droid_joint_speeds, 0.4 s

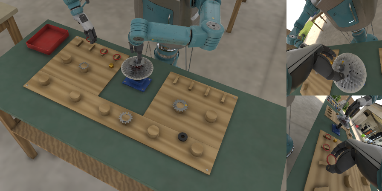R joints 94 64 -85 113 105 -56 -32, 470 -203 69, 1 1 -100, 26 97 1, 38, tips 15 19 124, 24 73 125, 6 72 125. L joints 108 34 -84 84 124 -90 -72, 495 130 162, 6 8 -100, 57 82 10, 65, tips 15 -7 124, 24 -87 126, 6 -87 125. Torso joints 217. Base. Camera 1160 662 960, -50 -36 -79, -61 79 2

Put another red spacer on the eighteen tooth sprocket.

[0.00, 0.00, 0.00, 0.00, 0.00, 0.00, 0.00, 0.63, 0.000, 0.000, 0.000, 0.000, 0.000, 0.000, 0.000, 0.000, 0.000, -0.05, 0.00, -0.01, 0.01, -0.03, 0.03, -0.02, 0.33, 0.000, 0.000, 0.000, 0.000, 0.000, 0.000, 0.000, 0.000, 0.000, 0.001, 0.000, 0.000, 0.000]
